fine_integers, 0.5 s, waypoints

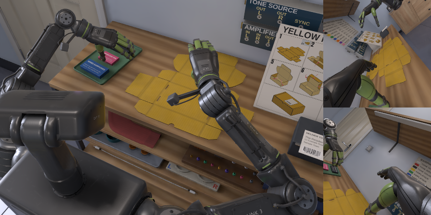R 529 -50 1029, 60 36 -72, 56 45 69, 96, tips 15 -12 123, 21 106 124, 4 106 125, -13 107 122, -28 104 102. L 557 275 915, 24 -20 -95, -24 94 -25, 96, tips 15 12 123, 21 -106 124, 4 -106 125, -13 -107 122, -28 -104 102. Base. Camera -149 -346 1704, 55 35 -76, 48 -88 -6
52922,-5021,102885,11702,23095,8893,9600,1499,-1209,12305,2109,10572,12421,397,10640,12530,-1253,10679,12159,-2815,10444,10218,55703,27545,91492,-3955,28843,-3362,9600,1503,1197,12309,2111,-10564,12424,399,-10618,12530,-1256,-10691,12154,-2816,-10436,10222,0,0,0

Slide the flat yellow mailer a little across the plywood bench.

50651,-13667,95559,17567,23558,3696,9600,1492,-1200,12307,2112,10562,12425,393,10631,12533,-1256,10666,12164,-2816,10434,10224,55709,27525,91495,-3953,28841,-3361,9600,1501,1196,12309,2111,-10563,12425,399,-10616,12531,-1256,-10692,12153,-2816,-10435,10223,-21,-3,1
